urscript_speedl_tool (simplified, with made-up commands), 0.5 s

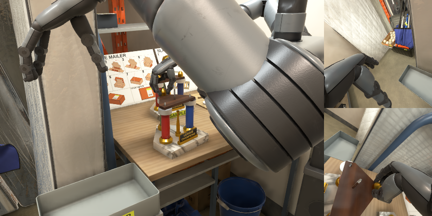R -3 312 939, 0 100 1, -99 0 -17, 17, tips 17 30 123, 25 63 125, 6 64 125, -13 42 57. L -173 102 453, 0 100 1, 99 -1 16, 96, tips 17 13 122, 29 -106 123, 6 -107 125, -18 -107 121. Base. Camera 509, -1 38 93, 100 3 0

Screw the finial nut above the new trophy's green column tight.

right: speedl(in_tool([0.001, 0.001, 0.000, 0.02, 0.01, 1.71]), a=5)
right: rq_move(248)
right: set_thumb([0.000, 0.000, 0.000])
right: set_index([0.000, 0.000, 0.000])
right: set_middle([0.000, 0.000, 0.000])
right: set_ring([0.000, 0.000, 0.000])
left: speedl(in_tool([0.000, 0.000, 0.000, 0.00, 0.00, 0.00]), a=5)
left: rq_move(0)
left: set_thumb([0.000, 0.000, 0.000])
left: set_index([0.000, 0.000, 0.000])
left: set_middle([0.000, 0.000, 0.000])
left: set_ring([0.000, 0.000, 0.000])
set_base([0.000, 0.000, 0.000])
